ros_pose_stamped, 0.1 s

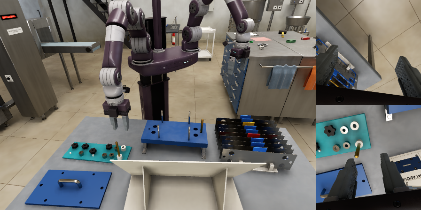R 397 -487 190, 1 1 -100, 66 75 2, 40. L 423 201 285, 0 0 -100, 0 100 0, 94. Base. Camera 990 -656 651, -73 44 -52, 54 84 -4
right_pose: {position: {x: 0.3966, y: -0.4868, z: 0.1898}, orientation: {x: 0.356, y: 0.935, z: 0.007, w: 0.003}}
right_gripper: {position: 0.0399}
left_pose: {position: {x: 0.4232, y: 0.2012, z: 0.2847}, orientation: {x: 0.000, y: -1.000, z: 0.000, w: 0.001}}
left_gripper: {position: 0.0940}
base: {forward: 0.0000, left: 0.0000, turn_left: 0.000}

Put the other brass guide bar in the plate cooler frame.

right_pose: {position: {x: 0.3860, y: -0.5166, z: 0.1558}, orientation: {x: 0.356, y: 0.935, z: 0.002, w: 0.003}}
left_pose: {position: {x: 0.4233, y: 0.2008, z: 0.2847}, orientation: {x: 0.000, y: -1.000, z: 0.000, w: 0.000}}
